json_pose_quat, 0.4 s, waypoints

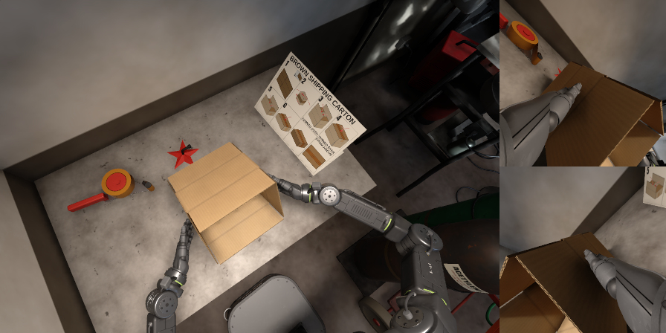R 523 -188 980, 11 99 -4, 91 -12 -39, 25, tips 46 87 62, 22 120 82, 4 130 84, -15 121 82, -33 103 72. L 526 52 980, -8 -100 2, -92 8 39, 25, tips 47 -87 63, 23 -120 81, 4 -130 85, -15 -121 82, -33 -103 71. Base. Camera 430 36 1821, 23 -26 -94, -58 -81 8
{"right": {"position": [0.523, -0.188, 0.980], "rotation": [0.555, -0.624, -0.364, -0.414], "gripper": 0.025, "thumb": [0.046, 0.087, 0.062], "index": [0.022, 0.120, 0.082], "middle": [0.004, 0.130, 0.084], "ring": [-0.015, 0.121, 0.082], "little": [-0.033, 0.103, 0.072]}, "left": {"position": [0.526, 0.052, 0.980], "rotation": [0.610, 0.569, -0.410, 0.369], "gripper": 0.025, "thumb": [0.047, -0.087, 0.063], "index": [0.023, -0.120, 0.081], "middle": [0.004, -0.130, 0.085], "ring": [-0.015, -0.121, 0.082], "little": [-0.033, -0.103, 0.071]}, "base": [0.000, 0.000, 0.000]}

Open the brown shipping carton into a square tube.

{"right": {"position": [0.521, -0.182, 0.981], "rotation": [0.564, -0.616, -0.369, -0.408], "gripper": 0.010, "index": [0.022, 0.118, 0.084], "middle": [0.004, 0.120, 0.094], "ring": [-0.014, 0.120, 0.084]}, "left": {"position": [0.524, 0.048, 0.982], "rotation": [0.619, 0.559, -0.415, 0.364], "gripper": 0.010, "thumb": [0.047, -0.088, 0.063], "index": [0.023, -0.120, 0.082], "middle": [0.005, -0.117, 0.097]}, "base": [0.001, -0.001, -0.007]}
